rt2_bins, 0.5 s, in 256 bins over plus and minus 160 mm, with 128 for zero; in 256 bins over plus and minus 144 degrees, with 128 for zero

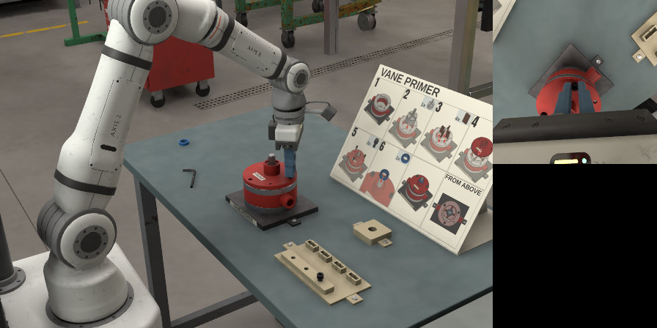R 556 80 956, 0 0 -100, -63 -77 0, 10. Camera -119 -1048 1632, 40 80 -45, 88 -47 -4

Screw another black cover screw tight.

0 129 128 128 128 128 75 255
